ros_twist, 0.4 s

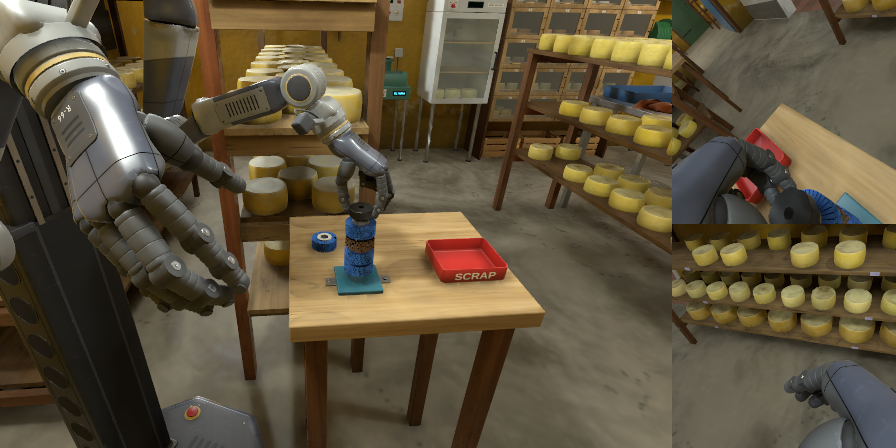R 408 -174 333, 50 47 -73, 46 -85 -23, 96, tips 15 -12 123, 21 106 124, 4 106 125, -13 107 122, -28 104 102. L 415 222 168, -1 -1 -100, -99 -11 1, 36, tips 14 -21 124, 24 -73 126, 5 -70 125, -10 -40 63, -21 -39 56. Base. Camera 573 -403 485, -28 83 -48, 95 33 2

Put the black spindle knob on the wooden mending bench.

right_twist: {linear: {x: 0.000, y: 0.000, z: 0.000}, angular: {x: 0.00, y: 0.00, z: 0.00}}
right_gripper: {position: 0.096}
right_thumb: {thumb_x: 0.000, thumb_y: 0.000, thumb_z: 0.000}
right_index: {index_x: 0.000, index_y: 0.000, index_z: 0.000}
right_middle: {middle_x: 0.000, middle_y: 0.000, middle_z: 0.000}
right_ring: {ring_x: 0.000, ring_y: 0.000, ring_z: 0.000}
right_little: {little_x: 0.000, little_y: 0.000, little_z: 0.000}
left_twist: {linear: {x: -0.001, y: 0.004, z: 0.035}, angular: {x: 0.01, y: 0.00, z: 0.94}}
left_gripper: {position: 0.020}
left_thumb: {thumb_x: 0.003, thumb_y: -0.018, thumb_z: -0.014}
left_index: {index_x: -0.001, index_y: 0.013, index_z: -0.006}
left_middle: {middle_x: 0.000, middle_y: 0.009, middle_z: -0.004}
left_ring: {ring_x: 0.000, ring_y: -0.001, ring_z: -0.007}
left_little: {little_x: -0.001, little_y: -0.001, little_z: -0.007}
cmd_vel: {linear: {x: 0.000, y: 0.000}, angular: {z: 0.000}}
